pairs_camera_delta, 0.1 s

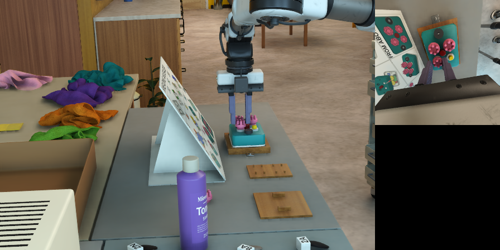R 132 -16 1490, 4 96 29, 100 -4 0, 25. Base. Camera 497, -4 -96 -29

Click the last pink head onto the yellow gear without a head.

position x=-1 y=-3 z=-4 grip=+10 | base forward=+0 left=+0 turn_left=+0.0
